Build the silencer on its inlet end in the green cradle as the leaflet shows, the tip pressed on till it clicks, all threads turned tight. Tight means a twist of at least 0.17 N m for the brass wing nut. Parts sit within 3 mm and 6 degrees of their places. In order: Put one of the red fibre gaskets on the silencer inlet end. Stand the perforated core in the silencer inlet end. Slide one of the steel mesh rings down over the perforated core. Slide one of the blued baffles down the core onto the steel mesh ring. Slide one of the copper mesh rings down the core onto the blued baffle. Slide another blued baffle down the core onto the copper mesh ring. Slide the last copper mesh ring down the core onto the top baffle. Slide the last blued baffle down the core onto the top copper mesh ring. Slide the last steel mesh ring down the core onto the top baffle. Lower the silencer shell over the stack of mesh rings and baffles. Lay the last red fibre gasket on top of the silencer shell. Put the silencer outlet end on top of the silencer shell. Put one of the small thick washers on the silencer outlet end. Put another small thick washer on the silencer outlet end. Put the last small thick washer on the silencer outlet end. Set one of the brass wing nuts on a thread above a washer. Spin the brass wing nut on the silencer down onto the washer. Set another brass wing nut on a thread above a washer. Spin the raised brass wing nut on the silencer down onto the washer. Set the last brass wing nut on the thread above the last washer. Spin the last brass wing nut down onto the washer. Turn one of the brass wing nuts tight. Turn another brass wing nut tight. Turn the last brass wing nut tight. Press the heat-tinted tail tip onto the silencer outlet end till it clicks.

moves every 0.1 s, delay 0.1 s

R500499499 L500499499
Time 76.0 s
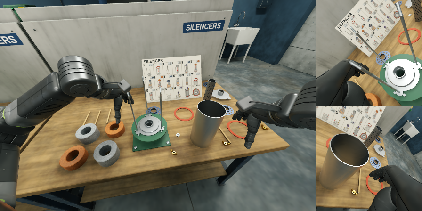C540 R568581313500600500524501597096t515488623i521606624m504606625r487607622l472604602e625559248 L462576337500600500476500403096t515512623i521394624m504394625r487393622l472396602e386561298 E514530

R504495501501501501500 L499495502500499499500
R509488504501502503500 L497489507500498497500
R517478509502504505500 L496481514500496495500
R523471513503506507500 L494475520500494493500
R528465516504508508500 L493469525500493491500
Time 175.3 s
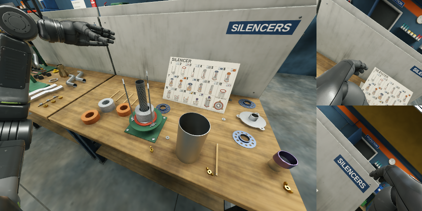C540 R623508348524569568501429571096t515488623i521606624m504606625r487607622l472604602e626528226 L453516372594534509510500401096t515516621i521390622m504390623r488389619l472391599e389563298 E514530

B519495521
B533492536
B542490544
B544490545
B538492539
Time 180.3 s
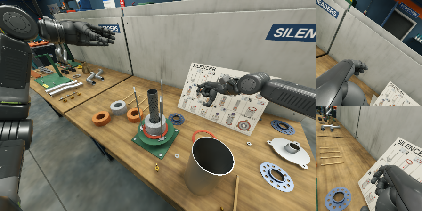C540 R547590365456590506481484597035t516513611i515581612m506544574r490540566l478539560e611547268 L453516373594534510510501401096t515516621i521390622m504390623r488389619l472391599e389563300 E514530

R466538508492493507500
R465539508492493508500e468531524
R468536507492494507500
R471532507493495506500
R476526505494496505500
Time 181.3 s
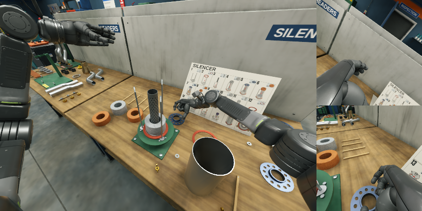C540 R522617371442579480467500595035t516513611i515581612m506544574r490540566l478539560e586571285 L453516373594534510510501401096t515516621i521390622m504390623r488389619l472391599e389563300 E514530

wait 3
R501498499
hold
R501498499
hold
hold
R501505498
R501512498
R501517498
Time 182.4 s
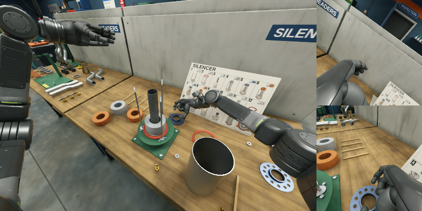C540 R523618371442579480467500595035t516513611i515581612m506544574r490540566l478539560e585573285 L453516373594534510510501401096t515516621i521390622m504390623r488389619l472391599e389563300 E514530

R500517499
R500514499
R501512499
R501508499
R500505498
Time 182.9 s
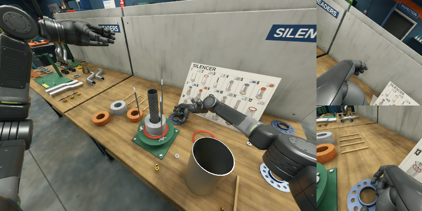C540 R523626371442579480467500595035t516513611i515581612m506544574r490540566l478539560e583577285 L453516373594534510510500401096t515516621i521390622m504390623r488389619l472391599e389563300 E514530

R500502498
Rt499500500
hold
Ri499500500
hold
Rt500505496i500495496
Ri501495496
R501501499i501495497
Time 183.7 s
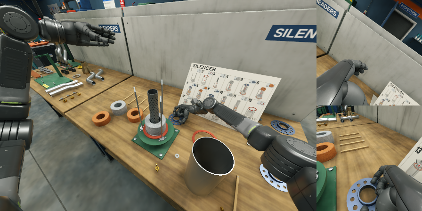C540 R523627371442579480467500595031t516515608i516578609m506544574r490540566l478539560e583578285 L453516373594534510510500401096t515516621i521390622m504390623r488389619l472391599e389563300 E514530

Rt500502499i500497499m500500501
Rt500500499i501495500
Ri501495500
R500500498t500504499i500497499
R500501498t500511498i501492497m500500498r500501498l501500497
Rt501516496i502487494m500500497r500500497
Rt501517495i503485494m500500497r500500497
Rt501517495i503484494m500500497r500500497l501500497
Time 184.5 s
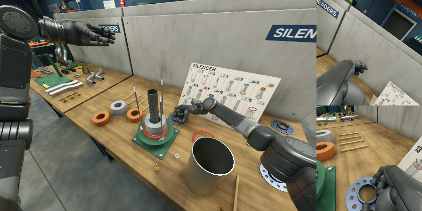C540 R523628371442579480467500595026t517518607i516575608m506544571r490540563l479539557e583578285 L453516373594534510510501401096t515516621i521390622m504390623r488389619l472391599e389563300 E514530

Rm500500497r500500497
Rm500500497l500500498
Rm500500497r500501497l500500498
hold
Rt500517495m499497497r500496498l501499500
Ri501490496m499496497r499495498
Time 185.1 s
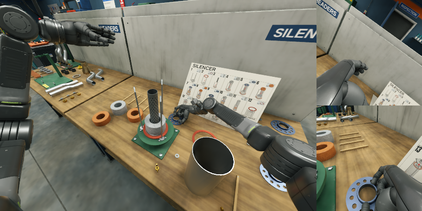C540 R523628371442579480467500595026t517518607i517575608m506544566r490541559l479539553e583578285 L453516373594534510510501401096t515516621i521390622m504390623r488389619l472391599e389563300 E514530

Rr500496499
Rr500499500
Ri502489497r500501501
Ri502488497
hold
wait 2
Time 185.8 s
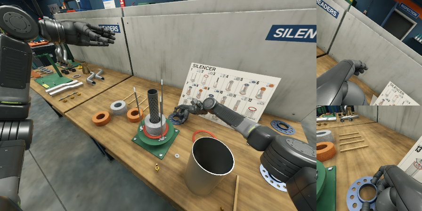C540 R523628371442579480468500595023t517520607i516576608m505540564r490537559l479538554e583578285 L453516373594534510510501401096t515516621i521390622m504390623r488389619l472391599e389563300 E514530

hold
R500495499
R500490498
R500484499
R501481499
R503478501
R504474504
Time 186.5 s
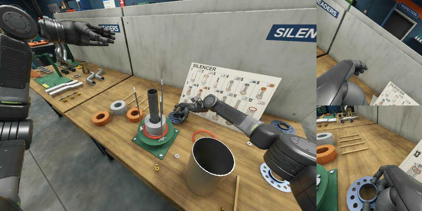C540 R523623371442579480467500595023t516521607i516577608m505540564r490537559l479538554e584575285 L453516373594534510510501401096t515516621i521390622m504390623r488389619l472391599e389563300 E514530

R504467504
R501459501
R499450497e506472501
R497445495e506468501
R495442493e505468500
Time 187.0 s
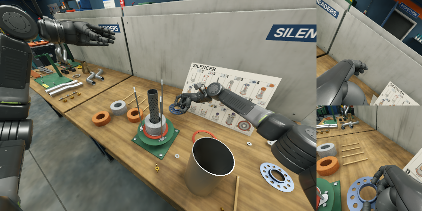C540 R523603372442579480468500595023t516521607i516577608m505540564r490537559l479538554e587562285 L453516373594534510510500401096t515516621i521390622m504390623r488389619l472391599e389563300 E514530

R495443493500501501500e504470499
R495442493e501470499
R496443493e497470499
R495442493
R495442493500501500500
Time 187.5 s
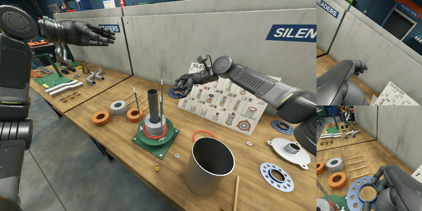C540 R521573370441578481469500595023t516521607i516577608m505540564r490537559l479538554e588546285 L453516373594534510510501401096t515516621i521390622m504390623r488389619l472391599e389563300 E514530

R495443493
R495442493500501501500
R493443491e486470497
R489446486500502501500
R480460477499503502500
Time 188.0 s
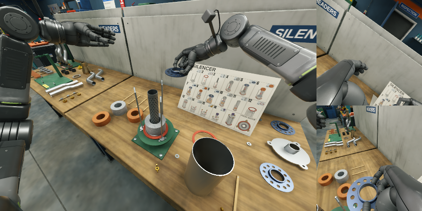C540 R517544366440578482470500595023t516521607i516577608m505540564r490537559l479538554e583531283 L453516373594534510510500401096t515516621i521390622m504390623r488389619l472391599e389563300 E514530

R470479467499504502500
R466499463500505502500e516489488
R466513462500505503500e517491487
R469520465499504503500e512495491
R473519469499503503500e507494493
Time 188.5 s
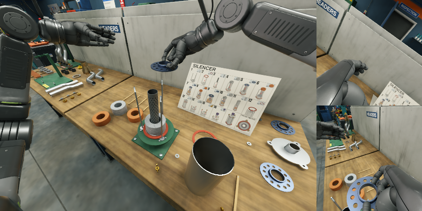C540 R500540350436576486478500598023t516521607i516577608m505540564r490537559l479538554e590524277 L453516373594534510510500401096t515516621i521390622m504390623r488389619l472391599e389563300 E514530

R479515476499503502500
R486510483
R493505491
hold
hold
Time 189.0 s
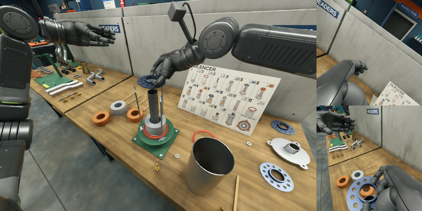C540 R492547342434574487482500598023t516521607i516577608m505540564r490537559l479538554e591522276 L453516373594534510510501401096t515516621i521390622m504390623r488389619l472391599e390563300 E514530

R501498498
hold
R501501498
R502507498501501500500
R502513497501501499500
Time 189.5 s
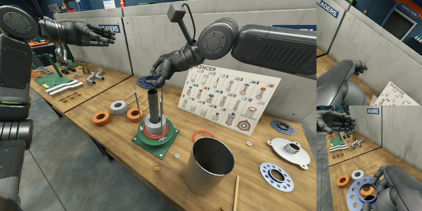C540 R492547341434574487481500598023t516521607i516577608m505540564r490537559l479538554e591523276 L453516373594534510510501401096t515516621i521390622m504390623r488389619l472391599e389563300 E514530

R503515497
R502514497501500499500
R502511498
R501507498
hold
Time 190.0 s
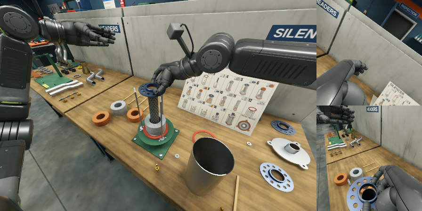C540 R492555341435575489482499598023t516521607i516577608m505540564r490537559l479538554e593525276 L453516373594534510510501401096t515516621i521390622m504390623r488389619l472391599e389563300 E514530

hold
hold
R501499499
R501501499499501499500
R501503499
R501503499e499499500
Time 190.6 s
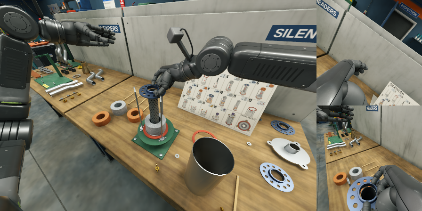C540 R492556341435575489483500599023t516521607i516577608m505540564r490537559l479538554e592525276 L453516373594534510510501401096t515516621i521390622m504390623r488389619l472391599e389563300 E514530

R501503499e499499500
R501503499
R501503498
R501503498
R501502498
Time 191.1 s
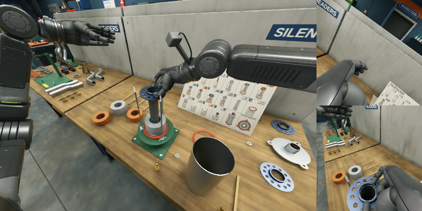C540 R492558341436576489483500599022t516521607i516577608m505540564r490537559l479538554e592524275 L453516373594534510510500401096t515516621i521390622m504390623r488389619l472391599e389563300 E514530

hold
hold
R501499499
hold
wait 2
R501507498
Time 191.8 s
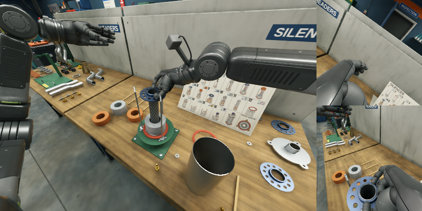C540 R492559341436576489483500599022t516521607i516577608m505540564r490537559l479538554e592524276 L453516373594534510510501401096t515516621i521390622m504390623r488389619l472391599e389563300 E514530

R501517499
R501524499
R501526499
R501526498e501509503
R501526499e500510504
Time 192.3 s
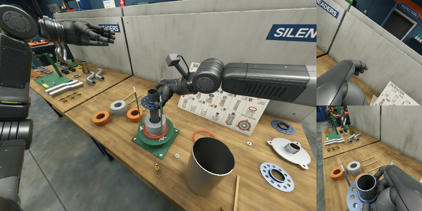C540 R492570341436576489483500599022t516521607i516577608m505540564r490537559l479538554e593528277 L453516373594534510510500401096t515516621i521390622m504390623r488389619l472391599e389563300 E514530

R500526499501499501500e498510505
R500528499e498510505
R501526499
R501528499
R501524499
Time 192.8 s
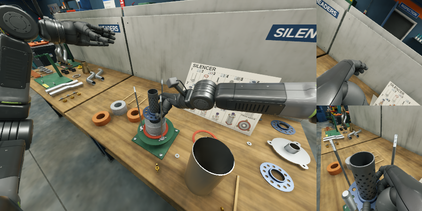C540 R492586341435575489482500598022t516521607i516577608m505540564r490537559l479538554e593534280 L453516373594534510510500401096t515516621i521390622m504390623r488389619l472391599e389563300 E514530

R501521499
R501516499
R500511499
hold
R501500498
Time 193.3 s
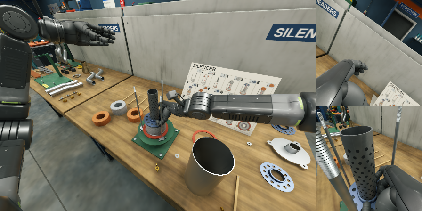C540 R492594341435575489482500598022t516521607i516577608m505540564r490537559l479538554e592539281 L453516373594534510510501401096t515516621i521390622m504390623r488389619l472391599e389563300 E514530

hold
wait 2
R501498499t501508498i501493498
R502497499t500501500i500499500l500500501
Rt499499500i500501500l500500501
R502498499t499498500i500502500l500500499
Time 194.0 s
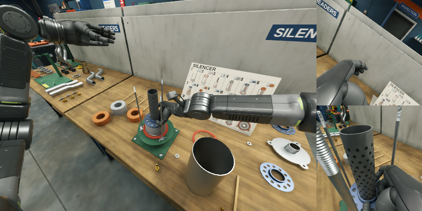C540 R493594341435575489482499598022t516521607i516577608m505540564r490537559l479538555e593539281 L453516373594534510510500401096t515516621i521390622m504390623r488389619l472391599e390563300 E514530

Rt500498500l500500499e497497501
Rm500500501
Rt501498500i500499500m501501505r500501503l500500503
Rm501502507
R501494499i500499499m501502507r500502505l501500502 L501503498500499500500t500503498i500497499m500497499r500497498l500498498
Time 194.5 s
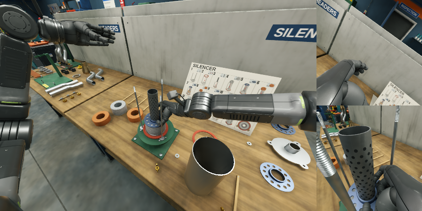C540 R493594341435575489482500598025t516519607i516578608m505540565r490537560l478538555e592538281 L453516373594534510510500401096t515516621i521390622m504390623r488389619l472391599e389563300 E514530

R501485499m500502505l501500502 L502511498501497500500
R500474498t500499499r500501503 L502523499501494501500
R500465498m500501502 L502533499501492501500i500499499
R500459498t500499500r500501501l500501501 L503542499501490501500
R501455499e499483494 L504548499502489501500
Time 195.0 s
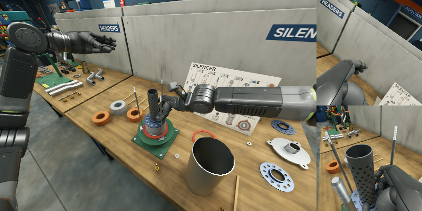C540 R493585341435575489482499598027t516517607i516577607m506543573r490539565l479538558e593534279 L453525373592534517518502402096t515519619i521388621m504387622r487386618l473392600e385568295 E514530

R501453498e499482494 L505551499502488502500
R501453498e498483494 L505552499502488502500
R501454498t500498500 L505552499502488502500
R501454499 L506553499502488501500
R501453499 L505552500502487501500
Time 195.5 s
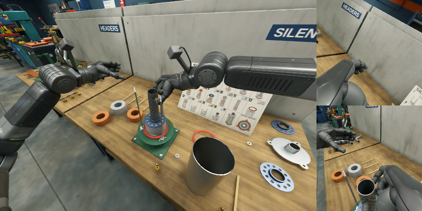C540 R493559341435575489482500598027t516518607i516577607m506543574r490540566l479539559e593524275 L455555374585536540540506409096t515519619i521387620m504387622r487386617l473392600e377579281 E514530

R501454498 L505551500502487501500
R510459498500502499500e498485493 L505552500502487502500
R526470497500505498500e509486486 L505553500502488502500
R541482497500508497500t500501500l500500501e520489479 L505552500502488502500
R551492496499510497500e525494477 L506552500502487502500
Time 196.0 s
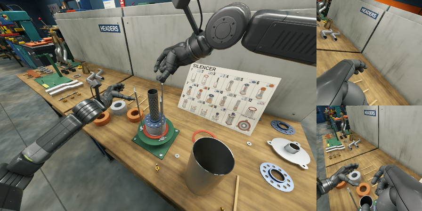C540 R497541341436576491486500599029t516516607i516577607m506543574r490540566l479539559e593518272 L457580376574536557558510419096t515519619i521387620m504387622r487386617l473392600e383595278 E514530

R554495496499511496500e526496475 L505549500502487502500
R554497496499510496500e525499475 L504544500502489501500
R554497496499510496500e523499475 L503537500501491501500
R553497496499510496500 L503526500501493501500
R554496496499511496500 L502515500
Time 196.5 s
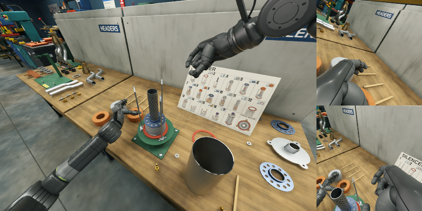C540 R527539340441580502506502600028t516517607i516577607m506543574r490540566l478539560e609517256 L458606377559535572573514433096t515519619i521387620m504387622r487386617l473392600e397616270 E514530

R554497496499511496500
R554496496499510496500e516502477 L500500500500499500500
R553497496499510495500
R553497497499511495500
R553497497499511496500
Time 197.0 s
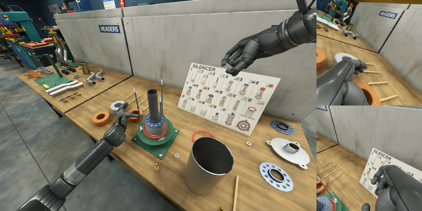C540 R555538339448585511525503597028t516517607i516577607m506543574r490540566l478539560e617519244 L458610377557535574575514435096t515519619i521387620m504387622r487386617l473392600e399618270 E514530

R553496497499510496500e510504482
R553496496499510496500e508502483
R553496496499511496500e507502485
R553496496499511495500
R550497497499510495500
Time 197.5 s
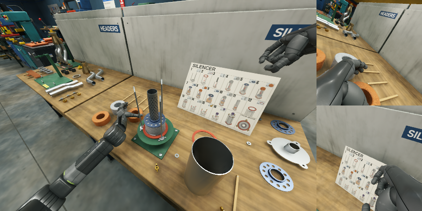C540 R584536337456588519543502590028t516517607i516577607m506543574r490540566l478539560e622521236 L458609377557535574575514435096t515519619i521387620m504387622r487386617l472392599e398618270 E514530

R545497497500509496500
R536497498500508497500
R527497498500506498500 Ll499497498
R516498498500503498500
hold
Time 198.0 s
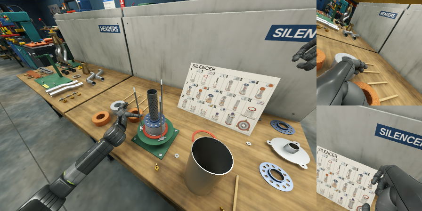C540 R603536337464590524555500583028t516517607i516577607m506543574r490540566l478539560e623523233 L458609377557536574575514435096t515519619i521387620m504387622r487386617l472390598e398618270 E514530

hold
hold
hold
hold
R498499499
hold
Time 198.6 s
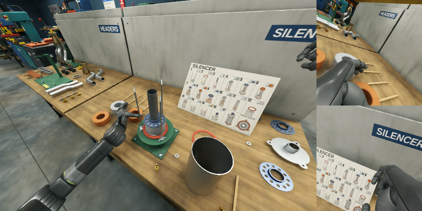C540 R604536336465591524555500583028t516517607i516577607m506543574r490540566l478539560e623523233 L458609377557536574575514435096t515519619i521387620m504387622r487386617l472389597e398618270 E514530

hold
hold
R499498499 L500505499
L500511499
L499516499e501503495
R499499499 L499518500
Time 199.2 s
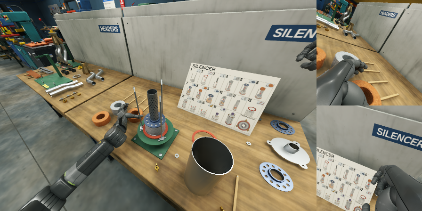C540 R604536337465591524555500583028t516517607i516577607m506543574r490540566l478539560e623523233 L458613377557535574575514435096t515519619i521387620m504387622r487386617l472389597e399619268 E514530

L499517499
L500514499
L500507499
hold
hold
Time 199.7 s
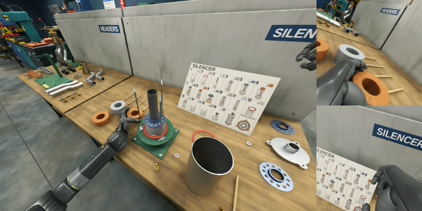C540 R604536337465591524555500583028t516517607i516577607m506543574r490540566l478539560e623523233 L458620377557535574575514435096t515519619i521387620m504387622r487386617l472389597e400621266 E514530

Lt500498502i500502502m500503502r500503502l500508505
Lt500493504i500508504m500509503r500508504l501512508
Lt500488505i500513505m500513503r500512504l501512507
Lt500488504i500513504m500512502r500512502
Lt500489502m500502501r500506501
Lt500501500m500502501r500506500l500502501
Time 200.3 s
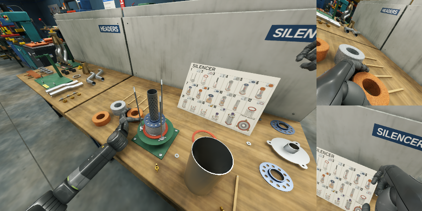C540 R604536337465591524555500583028t516517607i516577607m506543574r490540566l478539560e623523233 L458620377557536574575514435094t515508624i521400625m504398625r488399622l473402606e400621266 E514530

Lt500492502i500507502m500505501r500505500
Lt500481503i499513502m500509501r500503500
Lt501475503i499513502r500503501
Lt501475503i499512500m501512500r501505501l500501501
Lt500477503i498507500m501515500l500503501
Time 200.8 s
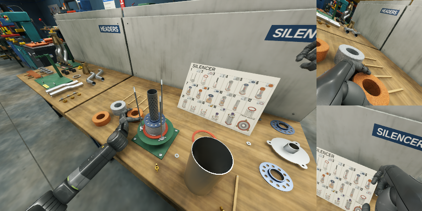C540 R604536337465591524555500583028t516517607i516577607m506543574r490540566l478539560e623523233 L458619377557535574575515435086t516504625i522408627m503397626r487400621l473404606e400621266 E514530

hold
hold
L499491500
L500481500499501499500
L503467499500503499500t497477502i498504500m502516500l500498499e489486513
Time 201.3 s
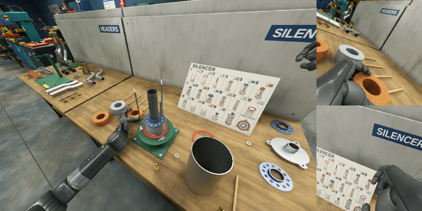C540 R604536337465591524555500583028t516517607i516577607m506543574r490540566l478539560e623523233 L458619377557536574575514435085t517504625i522410627m502397626r487400622l473408608e400621267 E514530

L508458497500506500500e486481517
L513452496500509500500e486478521
Re498496499 L517449496500511500500e487475523
L518448496501512500500e488473525
L518448496501512500500e491472525
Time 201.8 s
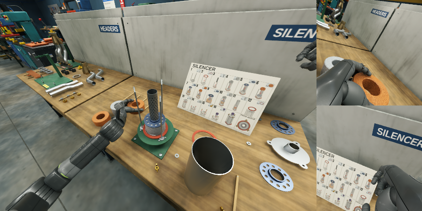C540 R604536336465591524555500583028t516517607i516577607m506543574r490540566l478539560e623522232 L465596376567536565565514426085t516504625i521411627m502397626r487400622l473408608e393609278 E514530

L518448496500512500500e494472525
L518446496500512500500t497478502m503516500r502507501e497471525
L518447496500513500500e499472525
L518448495500513500500e502473525
L518448496500512500500e505473525
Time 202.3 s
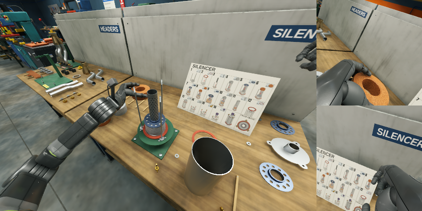C540 R604536336465591524555500583028t516517607i516577607m506543574r490540566l478539560e623522232 L474572374578536551549514414085t515504625i522411627m503397626r487400622l473408608e392597289 E514530

L518447496501512499500e509473525
L519448496501512499500e512473524
L519448496500512500500
L518448496500512500500
L518448496500512500500
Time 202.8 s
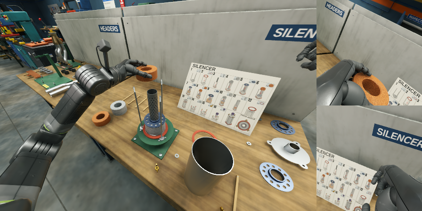C540 R604536336465591524555500583028t516517607i516577607m506543574r490540566l478539560e623522232 L485545371588535533530514405085t515504625i522411627m503397626r487400622l473408608e397583301 E514530

L518448496500512500500
L519448494501512499500
L517455489501514499500
L513465482500516500500
L504488474500517500500
